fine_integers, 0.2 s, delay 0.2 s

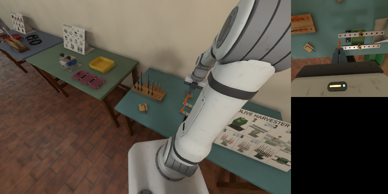R 405 -194 292, 1 0 -100, -58 -81 -1, 4. Base. Camera -2 141 808, 61 -7 -79, -12 -99 0
40470,-19391,29162,-29889,9588,-141,356,0,0,0

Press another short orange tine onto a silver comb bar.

30918,-26484,28925,-29961,9616,-68,0,4,-1,1
